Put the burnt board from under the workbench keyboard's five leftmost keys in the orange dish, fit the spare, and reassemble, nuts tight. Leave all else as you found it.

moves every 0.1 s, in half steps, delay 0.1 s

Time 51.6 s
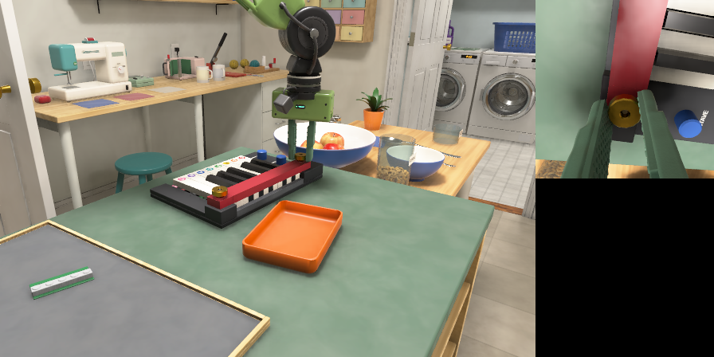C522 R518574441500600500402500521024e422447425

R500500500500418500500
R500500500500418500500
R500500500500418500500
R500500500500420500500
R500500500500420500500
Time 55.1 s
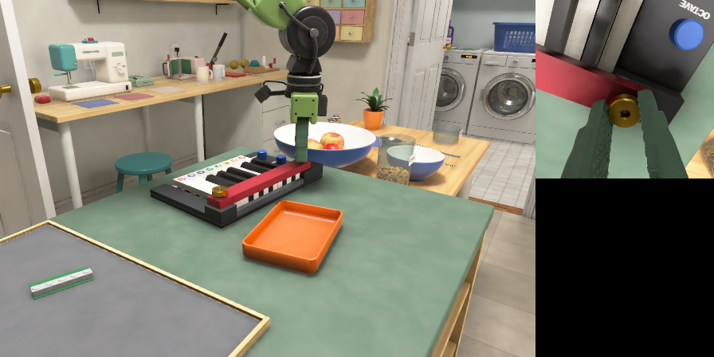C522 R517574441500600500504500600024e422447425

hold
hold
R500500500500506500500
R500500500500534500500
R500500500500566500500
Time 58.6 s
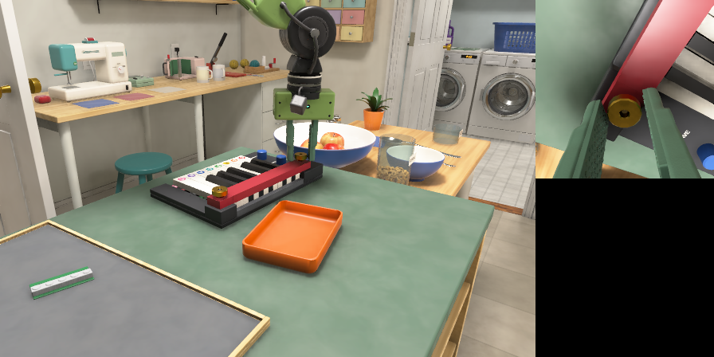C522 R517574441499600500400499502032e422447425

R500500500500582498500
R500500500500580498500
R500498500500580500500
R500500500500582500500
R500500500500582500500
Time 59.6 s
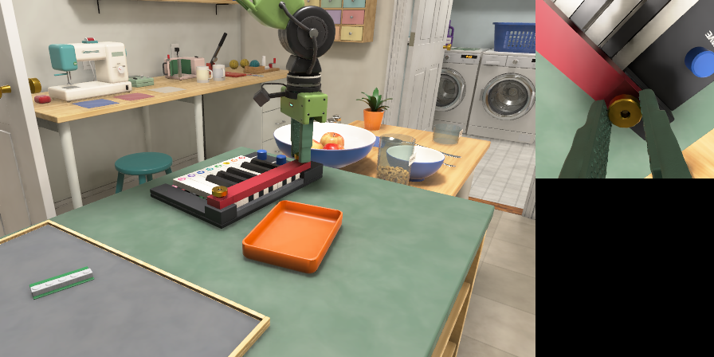C522 R517574441500600500465500594026e422447425

hold
R500500500500490500500
R500500500500458500500
R500500500500430500500
R500500500500420500500
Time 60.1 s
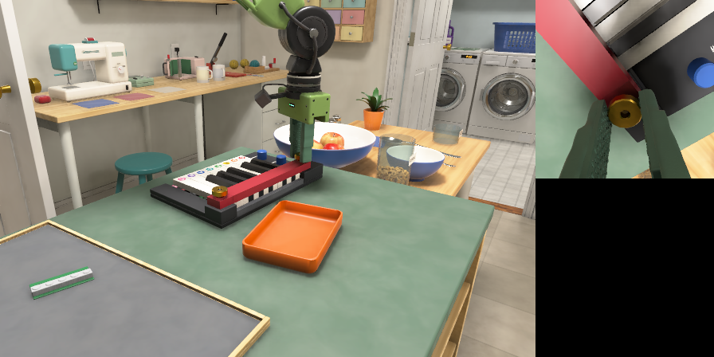C522 R517574441500600500446500584025e422447425

R500500500500418500500
R500500500500418500500
R500500502500420500500
R500500502500420500500
R500500500500418500500
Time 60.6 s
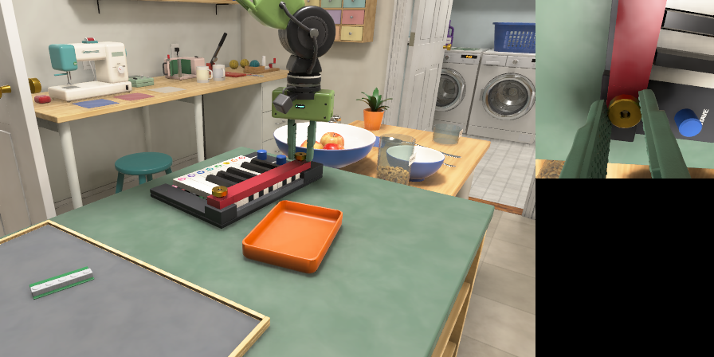C522 R518574441500600500402500522025e422447425

R500500500500418500500
R500500500500418500500
R500500502500418500500
R500500502500420500500
R500500502500420500500
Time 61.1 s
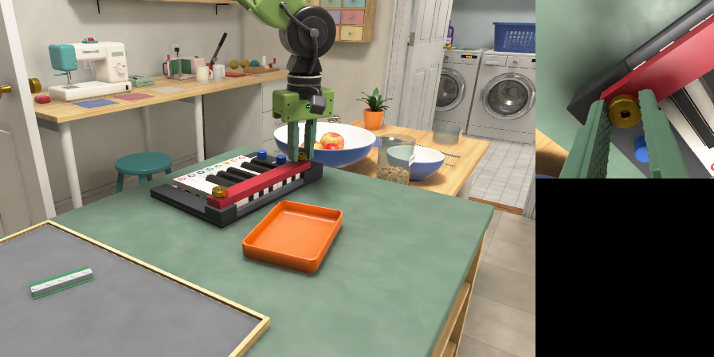C522 R518574441500600500415500447025e422447425

R500500500500418500500
R498500500500418500500
R498500500500418500500
R498500500500418500500
R498500500500420500500
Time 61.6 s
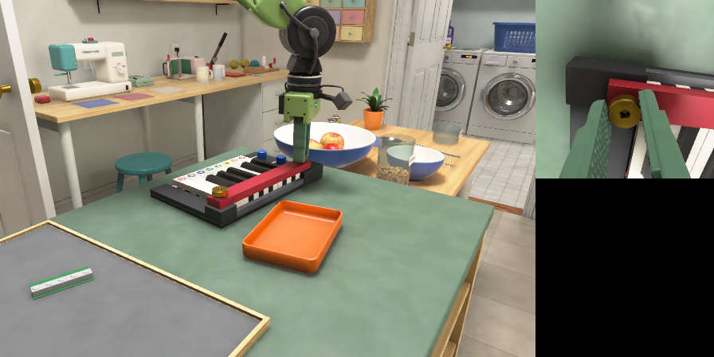C522 R518574441500600500477500403025e422447425

R498500500500420500500
R498500500500418500500
R498500500500418500500
R498500500500418500500
R498500500500418500500
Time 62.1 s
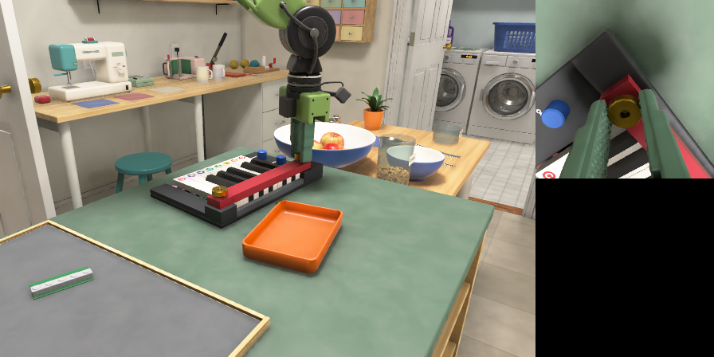C522 R518574441500600500552500415025e422447425

R498500500500420500500
R498500500500420500500
R500500500500418500500
R500500500500418500500
R500500500500418500500
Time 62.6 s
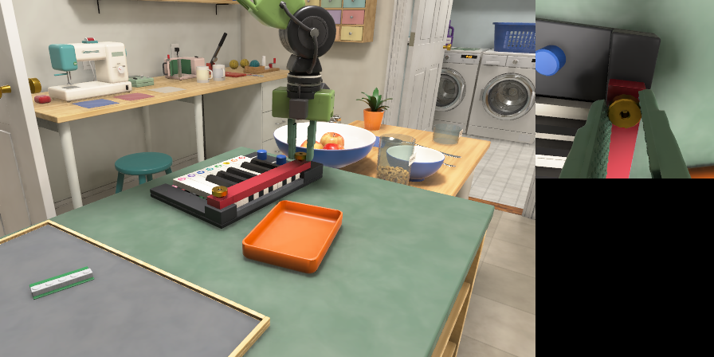C522 R518574441500600500597500476025e422447425

R500500500500418500500
R500500500500420500500
R500500500500420500500
R500500500500418500500
R500500500500418500500
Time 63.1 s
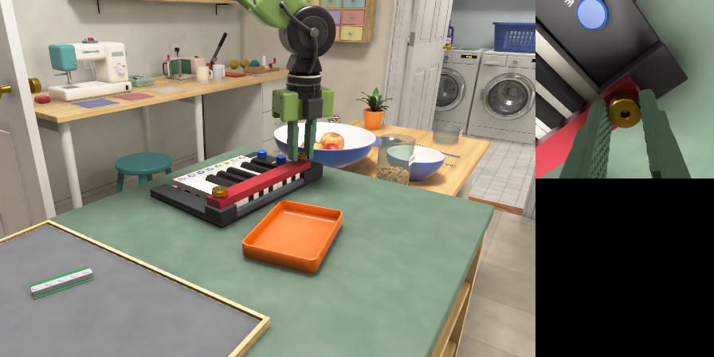C522 R517574441500600500586500551025e422447425

R500500500500418500500
R500500500500418500500
R500500500500420500500
R500500500500420500500
R500500500500434500500
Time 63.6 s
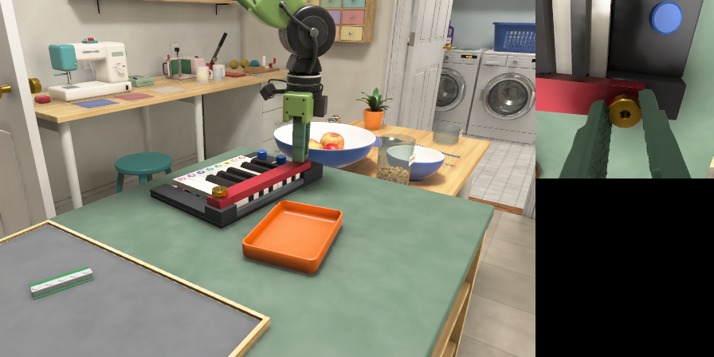C522 R517573441500600500526500597025e422447425

R500500500500466500500
hold
hold
R500500500500500500510
R500500500500500500507
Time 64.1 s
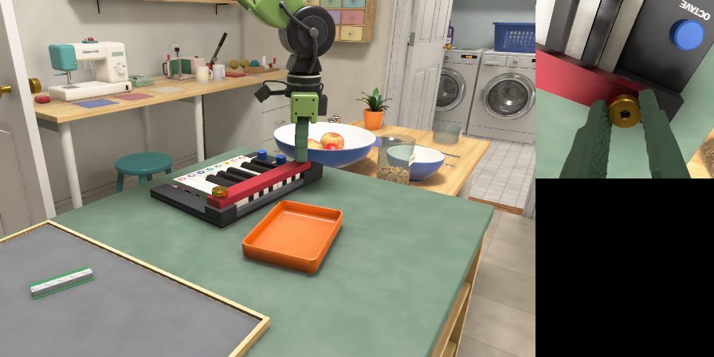C522 R517573441500600500503500600025e422447425

hold
hold
R500500500500504500500
R500500500500530500500
R500500500500562500500
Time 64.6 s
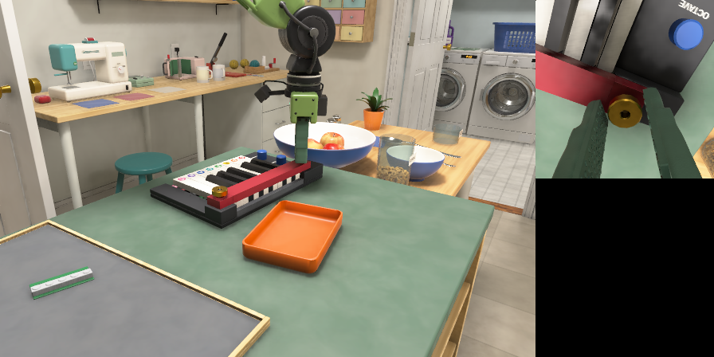C522 R517573441500600500507500600032e422447425

R500500500500576500500
R500500500500578500500
R500500500500578500500
R500500500500580500500
R500500500500580500500
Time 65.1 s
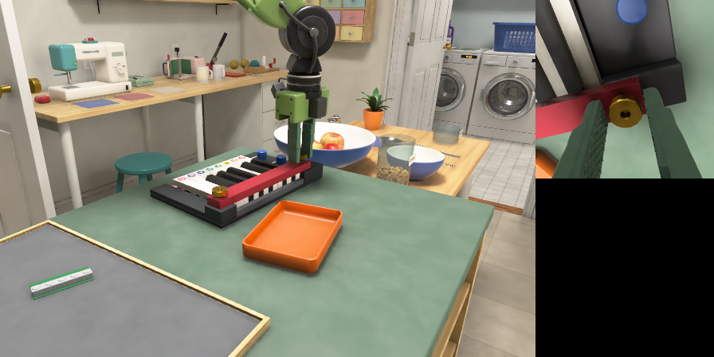C522 R517573441500600500571500570032e422447425

R500500500500578500500
R500500500500578500500
R500500500500578500500
R500500500500578500500
R500500500500580500500
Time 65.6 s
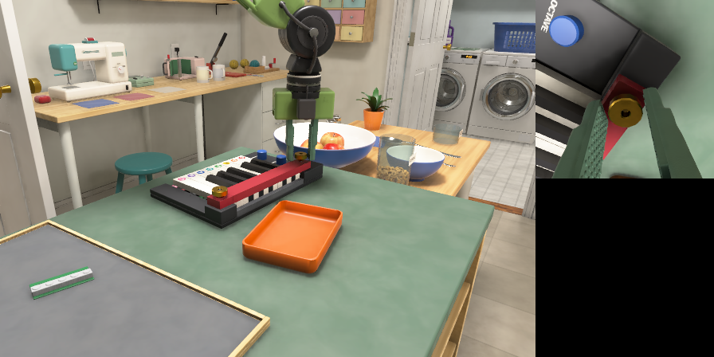C522 R517573441500600500600500502032e422447425

R500500500500580500500
R500500500500578500500
R500500500500578500500
R500500500500578500500
R500500500500578500500
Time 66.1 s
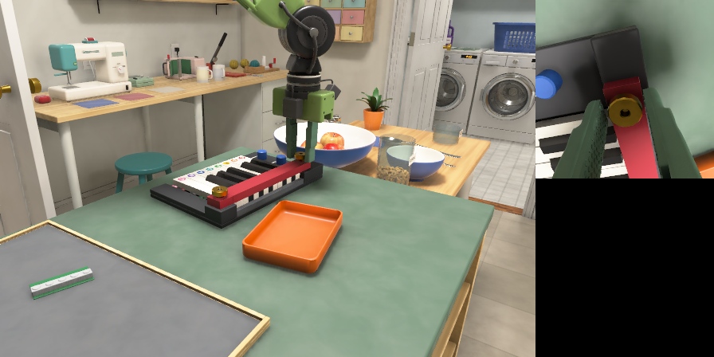C522 R517573441500600500574500433032e422447425

R500500500500578500483
R500500500500556500500
hold
hold
R500500500500500500500
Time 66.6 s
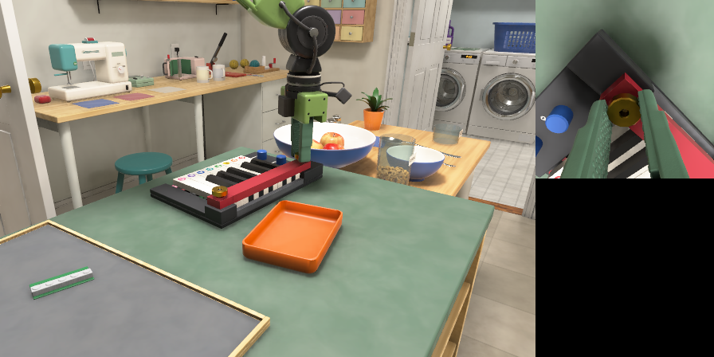C522 R517573441500600500535500406024e422447425

hold
hold
R500498500500476500500
R500498500500442500500
R500498500500424500500
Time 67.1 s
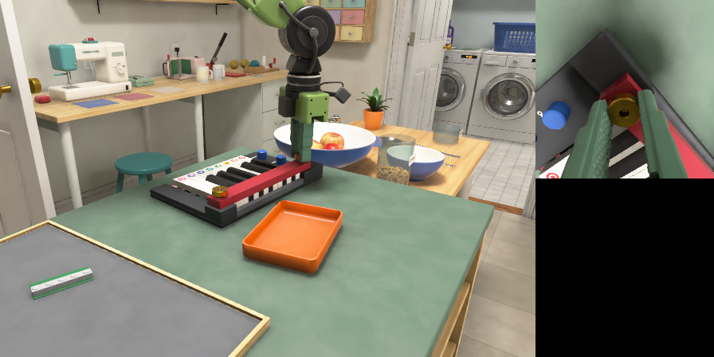C522 R517574441500600500548500412024e422447425

R500498500500422500500
R500498500500422500500
R500498500500420500500
R500498502500420500500
R500498502500420500500
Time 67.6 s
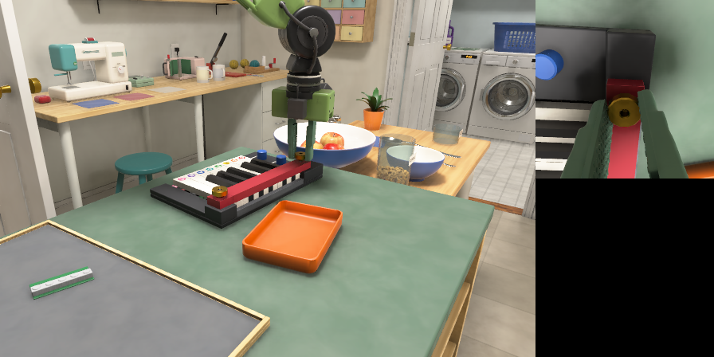C522 R518573441500600500595500469024e422447425

R500498500500420500500
R500496500500422500500
R500496500500422500500
R500496502500420500500
R500496502500420500500
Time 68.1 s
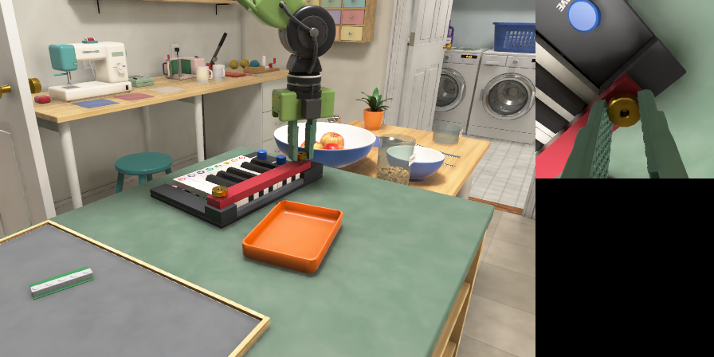C522 R518573441500600500591500543024e422447425

R500496502500420500500
R500498500500420500500
R500500500500422500500
R500500500500426500500
R498500500500452500500
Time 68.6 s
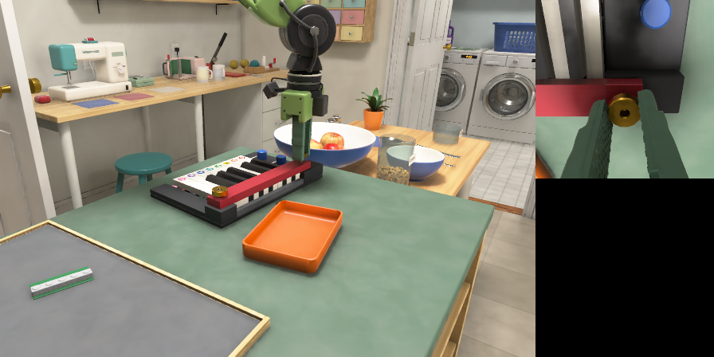C522 R518573441500600500537500593024e422447425

R500500500500482500500
hold
R500500500
R500498500
R500484500
R500470498500502500500
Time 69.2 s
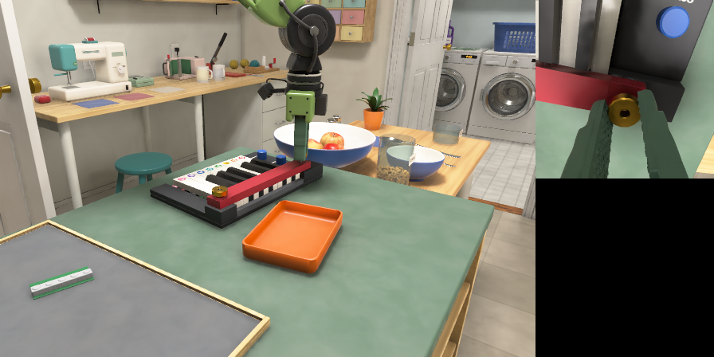C522 R518573441500600500522500597024e422447425

R512472488500522500500
R528486476500544500500
R538502468500560500500
R540508468500570500500
R536522474500572500500
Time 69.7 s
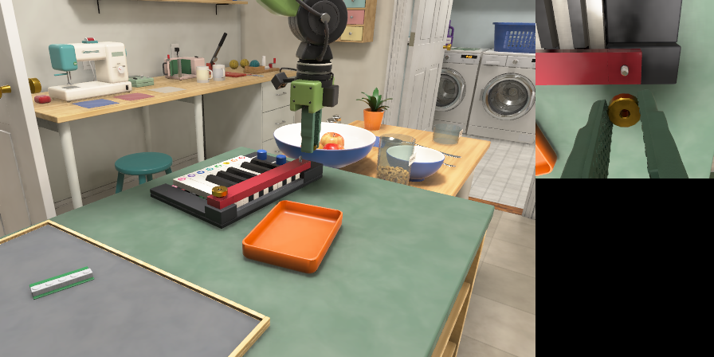C522 R523568437500600500550500587024e423448422

R526536478500572500500
R520546482500570500500
R514548488500568500500
R508548494500556500500
R504542496500542500500
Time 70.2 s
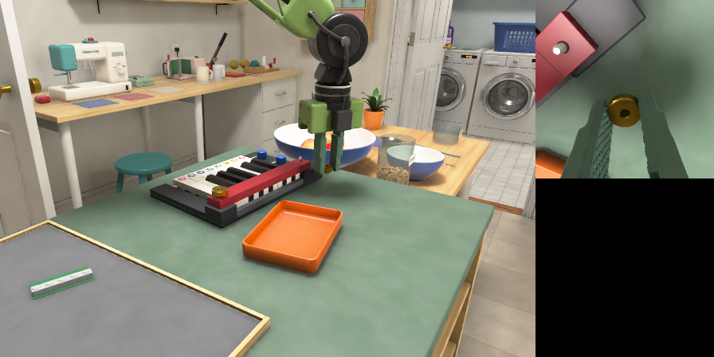C522 R530578431500600500593500536024e431456420

R502534498500522498500
R500528500
R498514502500502500500
hold
hold
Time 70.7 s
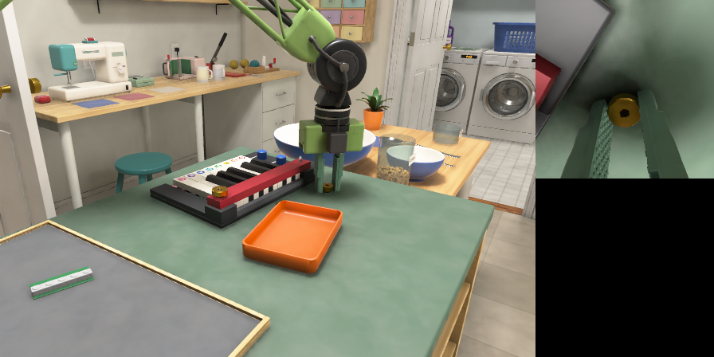C522 R530586431500600500599500517024e434460420

R502500500500498500512
hold
hold
hold
R500492500
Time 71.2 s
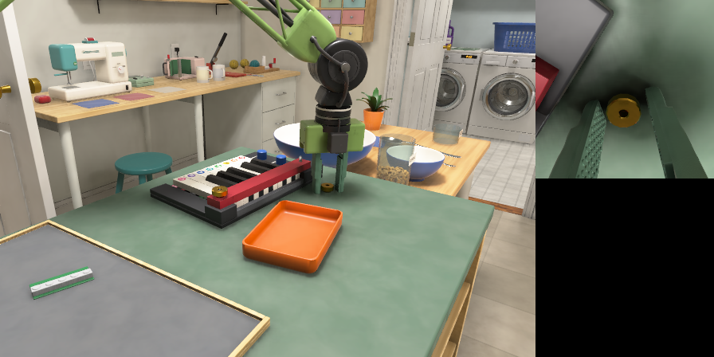C522 R530586431500600500598500517036e434460420

R500472500
R492452496500512500500
R478442486500538500500
R464444476500558500500
R452454469500570500500
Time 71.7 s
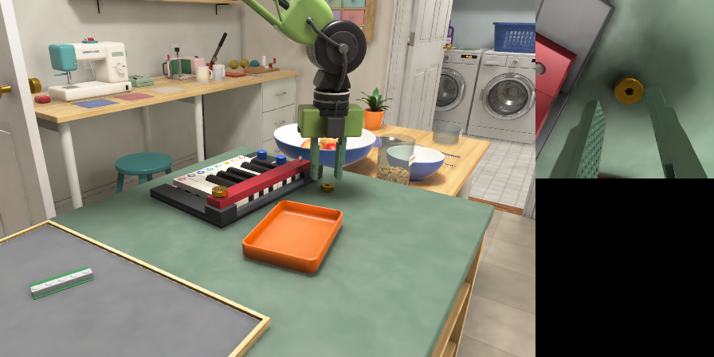C522 R528577429500600500600500504036e429454419

R444468463500576502500
R440476459500578502500
R438480459500578500500
R436484461500578500500
R436490459500578502500
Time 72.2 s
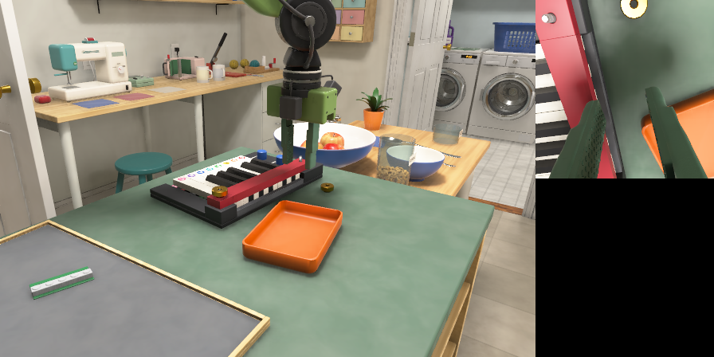C522 R513568419501600500578500438036e417440413

R438494457500578502500
R436494459500578502500
R436498459500578502500
R436500457500578500500
R438504459500578500500
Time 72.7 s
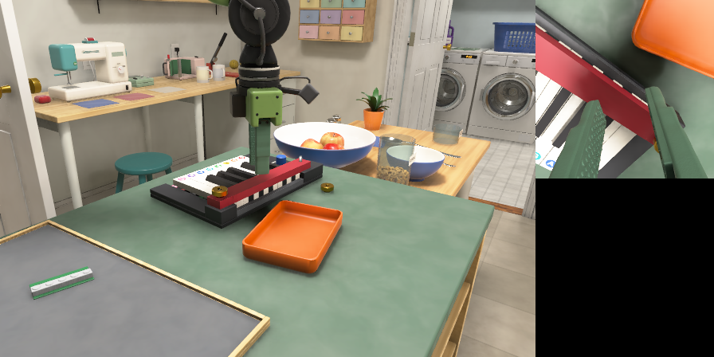C522 R495566408500600500515500401036e406430406

R444506465500562502500
R456514470500534502500
R470512480
R484506490498502500500
hold
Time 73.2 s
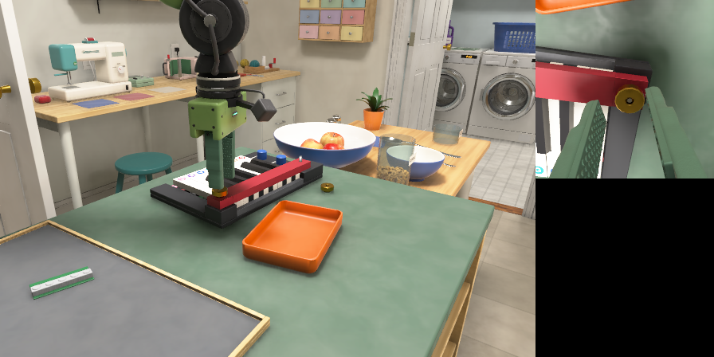C522 R482569399500600500470500405036e399425401

hold
hold
R500504500
R500508500
R500518500
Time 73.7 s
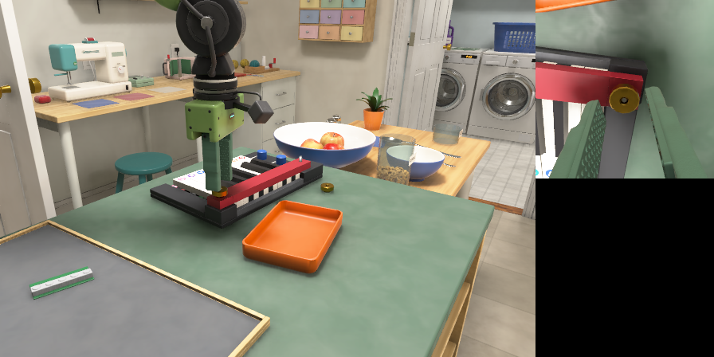C522 R481570398500600500470500405036e399425401

R500526500
R502522500
R502510500
R500502500
hold
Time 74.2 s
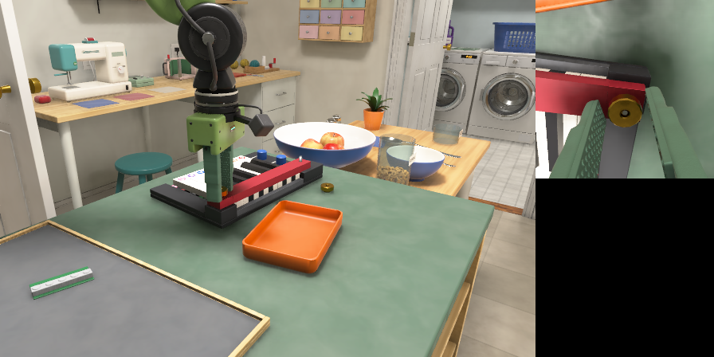C522 R482574398500600500470500405036e402427401

hold
R500500500502500500479
hold
hold
hold
hold
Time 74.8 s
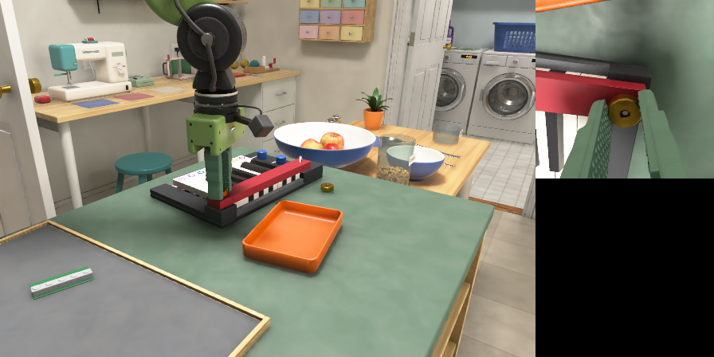C522 R482574398500600500470501405024e402427401

hold
R500500500500494500500
R500500500498466500500
R500500500498434500500
R500500500500420500500
